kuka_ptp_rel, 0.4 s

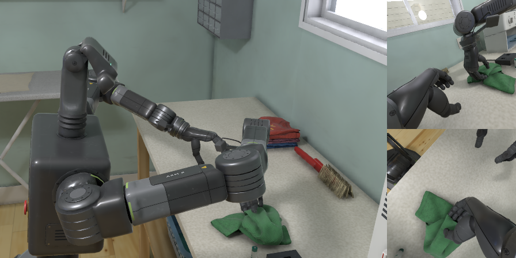R joints 109 8 -102 74 103 -86 -26, 501 -29 911, 0 -64 -77, 0 77 -64, 31, tips 15 24 124, 21 70 125, 4 69 125, -12 69 122, -28 71 109. L joints 112 77 -112 133 41 -22 71, 458 166 957, 28 -49 -82, -83 30 -47, 50, tips 15 -15 124, 21 -79 125, 4 -79 125, -12 -80 122, -27 -82 109. Torso joints 216. Base. Camera 15 -1046 1638, 27 88 -40, 96 -28 3

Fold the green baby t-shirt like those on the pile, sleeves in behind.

R: PTP_REL {A1 -0.31, A2 -0.38, A3 -0.05, A4 -0.43, A5 -0.18, A6 0.15, A7 -0.02}
R: GRIP(18.9)
R: SET_thumb({thumb_x 0.1, thumb_y 3.4, thumb_z 0.0})
R: SET_index({index_x 0.0, index_y -5.0, index_z 0.0})
R: SET_middle({middle_x 0.0, middle_y -6.4, middle_z 0.1})
R: SET_ring({ring_x 0.0, ring_y -6.4, ring_z 0.0})
R: SET_little({little_x 0.8, little_y -7.4, little_z 0.0})
L: GRIP(49.8)
